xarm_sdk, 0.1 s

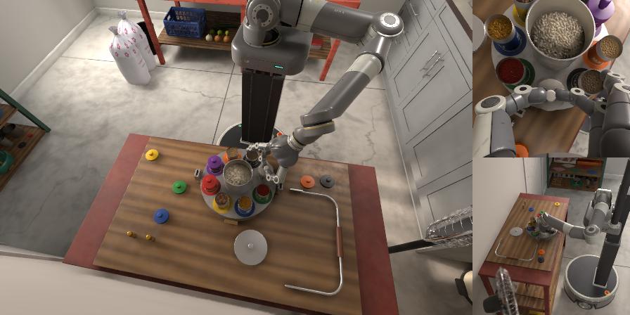R 492 131 103, 23 -43 -87, -82 -57 6, 10, tips 0 -19 153, 30 95 176, 0 15 156, -30 94 176. Base. Camera 872 148 834, -47 -16 -87, -29 96 -2
arm.set_servo_cartesian([491.9, 131.3, 102.8, 176.1, -28.8, -53.6])
arm.set_gripper_position(57)
arm.move_thumb(0.0, -18.8, 152.5)
arm.move_index(30.3, 94.6, 176.3)
arm.move_middle(0.0, 14.6, 156.0)
arm.move_ring(-30.3, 94.1, 176.1)
base.move(0.0, 0.0, 0.0)

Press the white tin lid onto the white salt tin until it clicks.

arm.set_servo_cartesian([490.5, 132.1, 91.7, 175.0, -28.8, -53.0])
arm.set_gripper_position(0)
arm.move_thumb(0.0, -9.8, 150.5)
arm.move_index(30.3, 94.9, 176.1)
arm.move_middle(0.0, -4.4, 148.0)
arm.move_ring(-30.3, 94.2, 176.0)
